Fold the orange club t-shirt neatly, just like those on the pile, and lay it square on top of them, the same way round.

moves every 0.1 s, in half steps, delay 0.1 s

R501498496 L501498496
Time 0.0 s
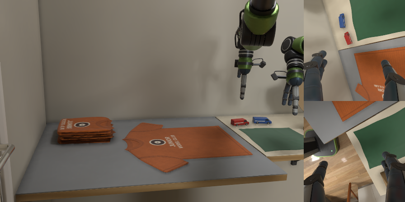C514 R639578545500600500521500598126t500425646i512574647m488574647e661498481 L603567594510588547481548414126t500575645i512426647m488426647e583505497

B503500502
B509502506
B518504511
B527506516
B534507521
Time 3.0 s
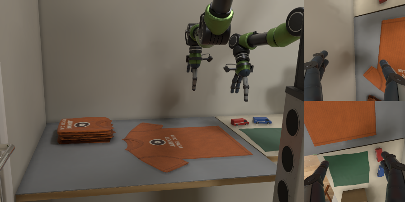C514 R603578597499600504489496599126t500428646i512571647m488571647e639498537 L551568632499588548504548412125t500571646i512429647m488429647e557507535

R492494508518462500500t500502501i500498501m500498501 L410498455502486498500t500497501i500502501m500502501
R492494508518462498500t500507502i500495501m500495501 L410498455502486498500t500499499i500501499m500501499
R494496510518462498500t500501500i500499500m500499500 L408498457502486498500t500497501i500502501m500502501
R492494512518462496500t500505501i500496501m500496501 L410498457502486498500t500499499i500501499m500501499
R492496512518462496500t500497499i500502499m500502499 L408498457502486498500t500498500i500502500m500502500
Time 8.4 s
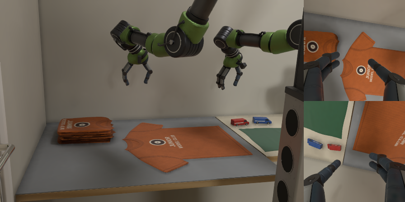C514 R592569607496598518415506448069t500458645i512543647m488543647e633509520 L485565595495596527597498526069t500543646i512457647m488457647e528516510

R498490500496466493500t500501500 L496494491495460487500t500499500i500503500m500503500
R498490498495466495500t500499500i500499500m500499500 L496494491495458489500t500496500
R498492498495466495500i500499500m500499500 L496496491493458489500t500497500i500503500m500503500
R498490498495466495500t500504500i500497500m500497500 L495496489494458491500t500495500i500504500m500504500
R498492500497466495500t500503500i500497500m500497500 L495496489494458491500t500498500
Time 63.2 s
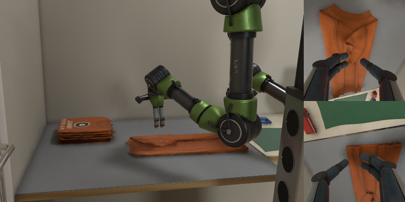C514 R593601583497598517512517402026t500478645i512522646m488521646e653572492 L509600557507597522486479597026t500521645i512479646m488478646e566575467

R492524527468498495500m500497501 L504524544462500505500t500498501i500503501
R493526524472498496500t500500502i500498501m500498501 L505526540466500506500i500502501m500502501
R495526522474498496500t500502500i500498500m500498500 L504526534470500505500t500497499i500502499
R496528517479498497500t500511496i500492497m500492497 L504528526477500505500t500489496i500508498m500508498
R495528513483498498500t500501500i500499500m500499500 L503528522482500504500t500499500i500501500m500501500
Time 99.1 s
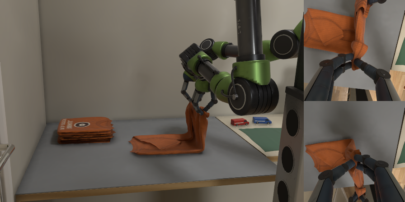C514 R546583583502600491599500511000t500494642i512507645m488509645e621516527 L551583546496598522597498525000t500507642i512491645m488491645e569547452

R485490495 L485490495
hold
R499496496
hold
hold
hold
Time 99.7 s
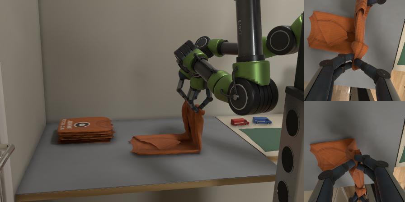C514 R543582583502600491599500511000t500494642i512507645m488509645e619514528 L548582546496598522597498525000t500507642i512491645m488491645e569548453

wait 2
R504498499
R506498499 L506498499 B500500501
R510498500 L508498498502502500500 B501501502
R512498499500502500500 L510498500 B501501504
R516498500 L513500501 B501502505
R519498502500504500500 L515500503500502500500 B501502506
R523498503 L519498502500504500500 B502503507
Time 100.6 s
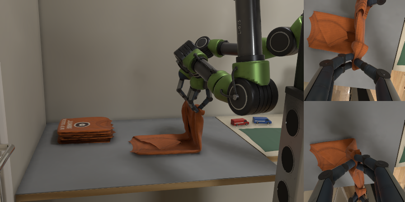C514 R543582583502600491599500512000t500494642i512507645m488509645e619516528 L548582546496597522597498525000t500507642i512491645m488491645e568547453

R528498504502504500500 L521498503500506500500 B502503508
R532498505500504500500 L526498504 B502503509
R536498506500506500500 L528498504500506500500 B502503511
R540498505500506500500 L532498505500506500500 B502504512
R543498507500506500500 L534498505500506500500 B502505513
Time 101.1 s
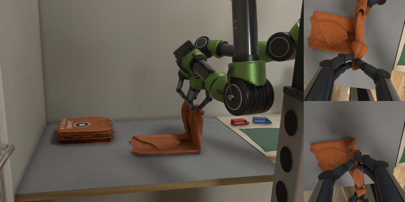C514 R543582583502600491599499512000t500494642i512507645m488509645e619520528 L548582546496597522597498525000t500507642i512491645m488491645e566548452

R545498506500506500500 L536500506500506500500 B503505514
R547498508500508500500 L538500506500508500500 B504505515
R551498509500508500500 L541500509500508500500 B504505516
R556500510500508500500 L543498511502508500500 B503506517
R558498511500508500500 L545498508502508500500 B503506517
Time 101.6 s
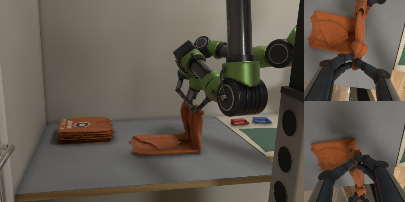C514 R542582583501600491599500512000t500494642i512507645m488509645e619527527 L547582546496598522597499525000t500507642i512491645m488491645e559548449

R559498509500510500500 L547498508502510500500 B504507518
R562498510500510500500 L551498507500510500500 B504507519
R565498514500510500500 L552498511500510500500 B504507520
R569500513500510500500 L554498512500510500500 B504507521
R571498515500512500500 L556498512500512500500 B505507522
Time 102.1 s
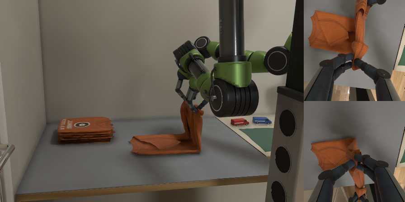C514 R542582583501600491599500512000t500494642i512507645m488509645e618533527 L547582546496597522597499526000t500507642i512491645m488491645e552548447

R573498514500512500500 L558498511500512500500 B505507522
R573498514500512500500 L558498513502512498500 B505508522
R575500514500512500500 L558498513502512498500 B504508523
R575498514500512498500 L560500511500512498500 B504508524
R577498513500512498500 L562500510500512500500 B505508524
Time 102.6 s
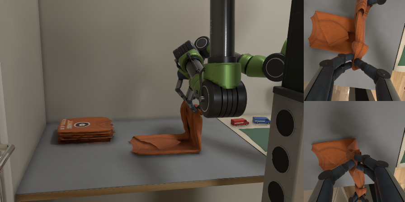C514 R541582583501600491599500512000t500494642i512507645m488509645e618538527 L547582546496597522597498526000t500507642i512491645m488491645e547548446

R579498515500512500500 L562498512500512500500 B505509524
R580500517500512500500 L563498514500512500500 B505509524
R580500517500512500500 L563498514500514500500 B505509524
R579500515502512498500 L564498512502514500500 B506508525
R579498515502512498500 L564498512502514500500 B505508525
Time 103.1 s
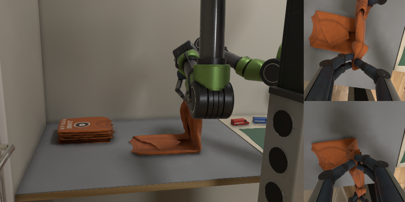C514 R541582582501600491599500512000t500494642i512507645m488509645e615543527 L547582545496597522597499526000t500507642i512491645m488491645e538549445

R581498514500512500500 L565500514500512500500 B505508525
R581498514500512500500 L563500514500512498500 B505509524
R579498515500512500500 L562498512500512498500 B505509524
R578500517500512500500 L562498512500512498500 B505509524
R577500515500512500500 L562500512500512500500 B505508524
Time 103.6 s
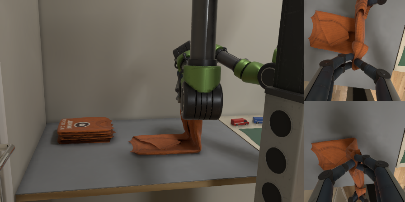C514 R541582582501600491599500513000t500494642i512507645m488509645e613546525 L547582545496597522597498526000t500507642i512491645m488491645e532550445

R577500515500512498500 L560500513502512500500 B505508524
R577498515500512498500 L560498513502512500500 B505508524
R575498514500512498500 L560498513500512500500 B505508523
R573498514500512500500 L558498511500512500500 B504508522
R571500513500512500500 L556498512500512500500 B504507522
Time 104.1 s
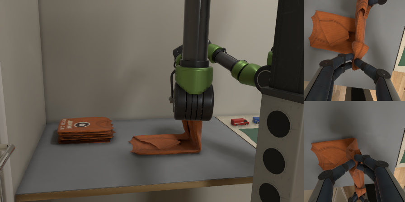C514 R541582582501600491599500513000t500494642i512507645m488509645e609548524 L547582546495597522597499526000t500507642i512491645m488491645e527550445

R569498513502510500500 L556500510500512498500 B504507521
R567498514502510500500 L554500510500512498500 B505507521
R565498514500510500500 L552498513502510500500 B504507520
R562500512500510498500 L548498512500510500500 B504507519
R560500511500510498500 L547498510500510500500 B504506518
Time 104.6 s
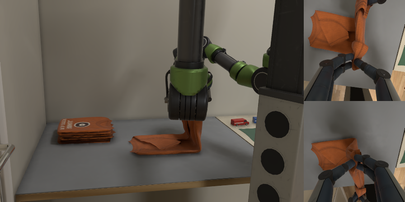C514 R541582582501600491599500513000t500494642i512507645m488509645e606549521 L547582545496597522597498526000t500507642i512491645m488491645e524550445

R558498509500510500500 L545498508500510500500 B504506517
R554498510500508500500 L543500509500508500500 B503506516
R551498509502508500500 L541500507502508500500 B503506516
R547500508 L538498506502508498500 B503505515
R543498509500506500500 L536498506500508498500 B503504514
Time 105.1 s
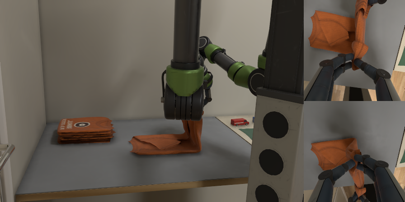C514 R542582582501600491599500512000t500494642i512507645m488509645e602550519 L547582545495597522597499526000t500507642i512491645m488491645e522550446

R541498507500506500500 L532498507500506500500 B503504512
R539500508500508498500 L530500507500506500500 B502504511
R536500506 L528498506 B502504510
R531498503500506500500 L523498503500504500500 B502503509
R525498502 L521498501500504500500 B502503508
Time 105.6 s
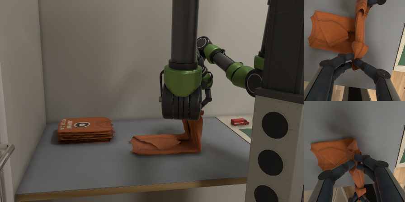C514 R542582582502600491599499512000t500494642i512507645m488509645e600550517 L547582546496597522597498526000t500507642i512491645m488491645e521550446

R521498503500504500500 L519500502500504500500 B501502507
R519498504 L515500503 B501502506
R517498502 L513498501500502500500 B501501504
R513500501 L510498500500502500500 B501501503
R508500498500502500500
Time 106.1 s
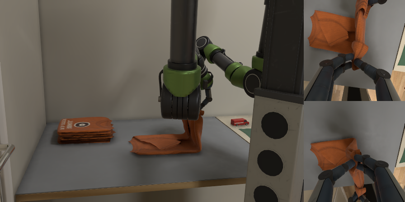C514 R542582583501600491599500512000t500494642i512507645m488509645e598550516 L548582546496597522597498526000t500507642i512491645m488491645e521550446

hold
hold
hold
hold
hold
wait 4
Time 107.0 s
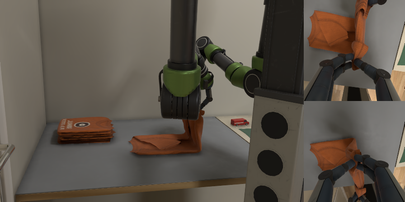C514 R543582582501600491599500512000t500494642i512507645m488509645e598550516 L548582546496598522597498525000t500507642i512491645m488491645e521550446

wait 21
R493498495500500498500 L493498497
R485500495501500496500 L485500495501502496500
R472500494501500494500 L472500494501502494500
R464502494500500492500 L463502492502502491500
R453504492500500492500 L453504492502502491500
R449506493502498489500 L449508491502504489500
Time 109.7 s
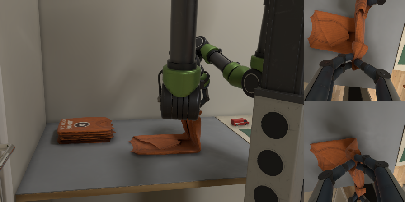C514 R538582582506599491599496512000t500494642i512507645m488509645e596550519 L543582545500597522597495524000t500507642i512491645m488491645e520550444

R447508492502498489500 L447510492502504489500
R447510492502500489500 L447512492502504489500
R447512492502500489500 L447512492502502489500
R449512491502500489500 L449514493500502490500
R451514491502500489500 L451516493500502490500
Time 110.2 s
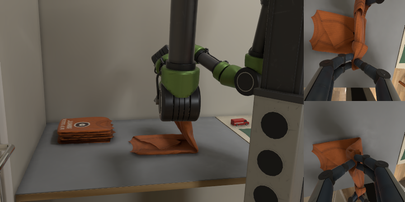C514 R528584581513599492599488512000t500494642i512507645m488509645e591549523 L533584544508597523597487522000t500507642i512491645m488491645e519550443

R451516493502500489500 L451516493500504492500
R453520492504500491500 L453520492502504491500
R453522492504500491500 L453524492502502491500
R455528492504500491500 L455528492500502490500
R455530494502500491500 L455532494500502490500
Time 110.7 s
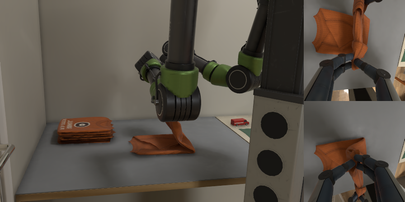C514 R517589580522597494597479512000t500494641i512507645m488509645e583548528 L522589543516596523596479520000t500507642i512491645m488491645e518550443

R457534493502500491500 L457534493500504492500
R457536493504500491500 L457536493500504492500
R459538491504498491500i500485493 L459538493500502492500
R461538492505498493500 L460538495500502490500
R463538492504500491500 L462538494500502490500
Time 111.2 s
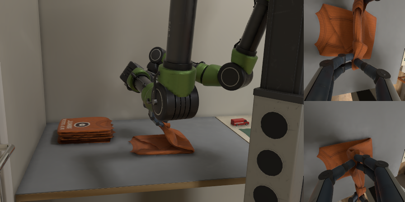C514 R507597579529596496595472512000t500494641i512507645m488509645e576546531 L513597542523595523594472518000t500507642i512491645m488491645e516550446

R464536494504500491500 L462538494500502490500
R464538494504500491500t500516492m500485493 L464540494498502492500
R466538495505500493500 L464540494498502492500
R466540493505498493500 L466540493498504490500
R468540495504498491500m500484493 L468542493498504490500
